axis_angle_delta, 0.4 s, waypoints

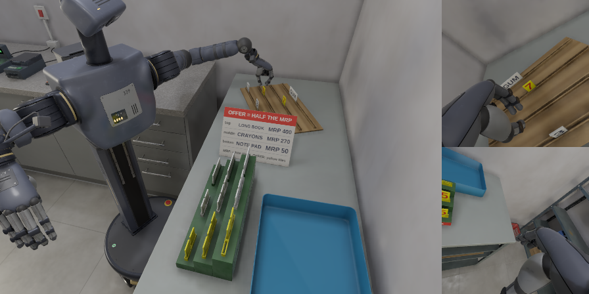R 369 -360 1155, 0 0 -100, 98 -17 0, 96, tips 15 -12 123, 21 106 124, 4 106 125, -13 107 122, -28 104 102. L 201 732 990, 1 1 -100, -65 -76 -2, 15, tips 15 -32 124, 24 -62 126, 7 -62 126, -10 -40 66, -21 -39 59. Base. Camera 884 -344 1641, -51 55 -66, 74 67 -1

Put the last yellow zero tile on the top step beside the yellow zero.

right position: 0.0 0.0 0.0; thumb: 0.0 0.0 0.0
left position: -4.6 8.4 -4.7; rotation: 0.07 0.14 0.99 2.6; gripper: 1.6; thumb: 0.0 0.0 0.0; middle: 0.0 0.0 0.0; ring: 0.0 0.0 0.0; little: 0.1 0.0 -0.1
base: 0.0 0.0 0.0
